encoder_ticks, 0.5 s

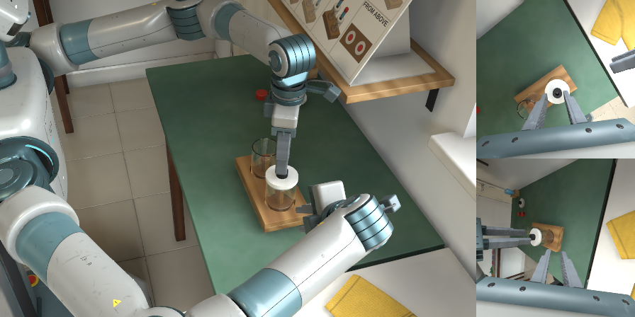R joints 103 68 -93 91 -44 80 -158, 580 -345 944, 0 71 -71, 1 -71 -71, 26. L joints 107 -9 -86 64 104 -97 49, 592 -179 948, 0 0 -100, -43 -90 0, 41. Torso joints 520. Base. Camera 251 -992 1720, 21 72 -66, 96 -27 1
3220,2819,987,3078,1549,2964,252,26,3261,1941,1064,2776,3233,939,2610,41,520,0,0,2048

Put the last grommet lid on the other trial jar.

3220,2819,987,3078,1549,2964,251,26,3265,2121,1069,2996,3235,957,2619,41,520,0,0,2048
